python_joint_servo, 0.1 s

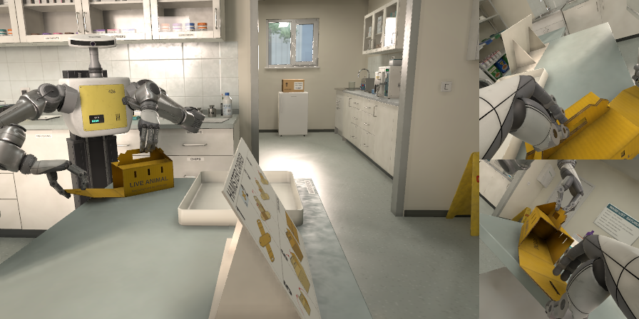R joints 38 63 -29 85 123 -57 -62, 678 -322 863, 17 42 -89, 34 82 45, 41, tips 14 22 134, 25 79 135, 7 79 135, -11 80 131. L joints 67 23 -50 99 41 -84 65, 695 -76 971, -2 -21 -98, -97 24 -3, 0, tips 17 -43 133, 24 -58 135, 5 -56 134, -12 -53 131. Torso joints 646. Base. Camera 1968 -654 1236, -76 61 -22, 63 78 -2
right.servo_j([0.662, 1.091, -0.509, 1.485, 2.151, -0.997, -1.076])
right.gripper.move(0.041)
right.move_thumb(0.014, 0.022, 0.134)
right.move_index(0.025, 0.079, 0.135)
right.move_middle(0.007, 0.079, 0.135)
right.move_ring(-0.011, 0.080, 0.131)
left.servo_j([1.167, 0.395, -0.867, 1.726, 0.717, -1.467, 1.131])
left.gripper.move(0.000)
left.move_thumb(0.017, -0.043, 0.133)
left.move_index(0.024, -0.058, 0.135)
left.move_middle(0.005, -0.056, 0.134)
left.move_ring(-0.012, -0.053, 0.131)
torso.move(0.646)
base.move(0.000, 0.000, 0.000)

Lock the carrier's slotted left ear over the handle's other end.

right.servo_j([0.694, 1.119, -0.488, 1.531, 2.173, -0.999, -1.017])
right.gripper.move(0.040)
right.move_thumb(0.013, 0.022, 0.134)
right.move_middle(0.007, 0.078, 0.135)
left.servo_j([1.166, 0.394, -0.868, 1.724, 0.717, -1.467, 1.131])
left.move_thumb(0.020, -0.081, 0.111)
left.move_index(0.020, -0.035, 0.123)
left.move_middle(0.005, -0.044, 0.128)
left.move_ring(-0.011, -0.046, 0.128)
torso.move(0.647)
